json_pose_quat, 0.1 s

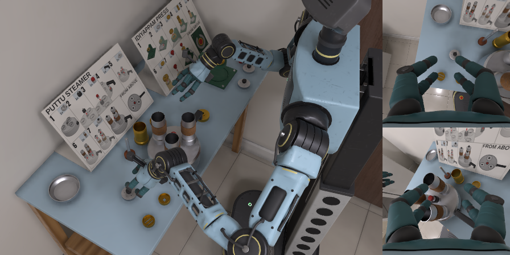R 481 -88 1020, 59 48 -65, 27 -88 -39, 64, tips 19 -40 131, 19 40 131, -19 40 131, -19 -40 131. L 510 280 980, 56 -7 -83, -12 -99 0, 32, tips 19 24 131, 19 -24 131, -19 -24 131, -19 24 131. Base. Camera 187 820 2022, 16 -59 -79, -96 -26 0
{"right": {"position": [0.481, -0.088, 1.020], "rotation": [0.241, -0.906, -0.061, -0.342], "gripper": 0.064, "thumb": [0.019, -0.040, 0.131], "index": [0.019, 0.040, 0.131], "middle": [-0.019, 0.040, 0.131], "ring": [-0.019, -0.040, 0.131]}, "left": {"position": [0.510, 0.280, 0.980], "rotation": [0.018, 0.954, -0.055, 0.294], "gripper": 0.032, "thumb": [0.019, 0.024, 0.131], "index": [0.019, -0.024, 0.131], "middle": [-0.019, -0.024, 0.131], "ring": [-0.019, 0.024, 0.131]}, "base": [0.000, 0.000, 0.000]}

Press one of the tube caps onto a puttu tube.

{"right": {"position": [0.457, -0.228, 0.945], "rotation": [0.149, -0.919, 0.128, -0.342], "middle": [-0.019, 0.041, 0.131], "ring": [-0.019, -0.041, 0.131]}, "left": {"rotation": [0.017, 0.954, -0.056, 0.294], "middle": [-0.019, -0.025, 0.131]}}
